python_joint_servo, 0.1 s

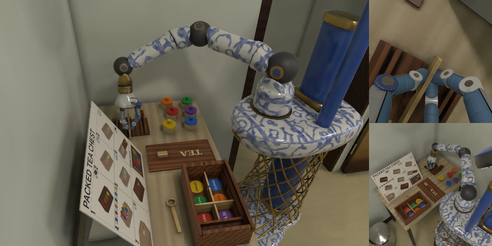R joints -120 -79 -120 67 -48 65 2, 574 -235 44, 6 29 -96, 98 -17 1, 1, tips 0 -11 146, 5 5 145, -6 5 145. Torso joints 571. Base. Camera 738 669 759, -34 -72 -60, -92 39 5
arm.servo_j([-2.097, -1.385, -2.098, 1.175, -0.844, 1.138, 0.041])
arm.gripper.move(0.001)
arm.move_thumb(0.000, -0.011, 0.146)
arm.move_index(0.005, 0.005, 0.145)
arm.move_middle(-0.006, 0.005, 0.145)
torso.move(0.571)
base.move(0.000, 0.000, 0.000)

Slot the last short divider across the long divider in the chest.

arm.servo_j([-2.096, -1.382, -2.096, 1.176, -0.843, 1.139, 0.041])
arm.gripper.move(0.018)
arm.move_thumb(0.000, 0.012, 0.132)
arm.move_index(-0.017, -0.011, 0.126)
arm.move_middle(0.017, -0.010, 0.125)
